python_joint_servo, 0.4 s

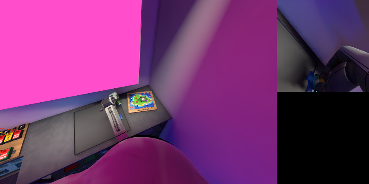R joints -37 13 98 -22 -71 0, 597 296 92, 23 -27 -93, 86 51 7, 1, tips 20 42 148, 21 69 151, 8 54 76, -13 51 67. Torso joints 712. Base. Head 9 50. Camera 106 12 868, 64 10 -76, 15 -99 0
arm.servo_j([-0.652, 0.230, 1.705, -0.385, -1.247, 0.002])
arm.gripper.move(0.001)
arm.move_thumb(0.020, 0.042, 0.148)
arm.move_index(0.021, 0.069, 0.151)
arm.move_middle(0.008, 0.054, 0.076)
arm.move_ring(-0.013, 0.051, 0.067)
torso.move(0.712)
base.move(0.000, 0.000, 0.000)
head.move(0.150, 0.868)

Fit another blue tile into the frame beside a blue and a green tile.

arm.servo_j([-0.540, 0.298, 1.605, -0.615, -1.395, 0.337])
arm.gripper.move(0.000)
arm.move_thumb(0.021, 0.053, 0.145)
arm.move_index(0.023, 0.058, 0.146)
arm.move_ring(-0.013, 0.051, 0.068)
base.move(0.000, 0.000, -0.001)
